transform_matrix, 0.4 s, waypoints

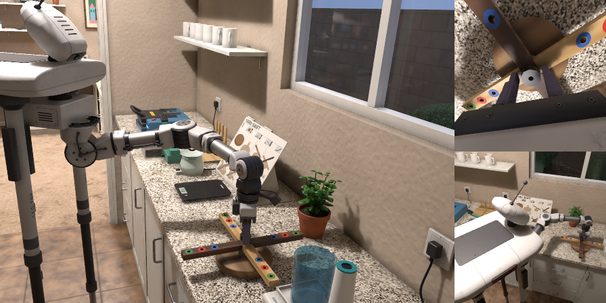R 854 -102 977, 0 0 -100, 24 -97 0, 43. Base. Camera 1038 -1189 1626, -22 92 -33, 97 24 4
matrix: 0.970 0.242 0.004 0.854 0.242 -0.970 0.000 -0.102 0.004 0.001 -1.000 0.977; gripper: 0.043
base: 0.000 0.000 0.000

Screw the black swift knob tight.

matrix: 0.493 0.870 0.002 0.853 0.870 -0.493 0.003 -0.102 0.003 0.001 -1.000 0.978
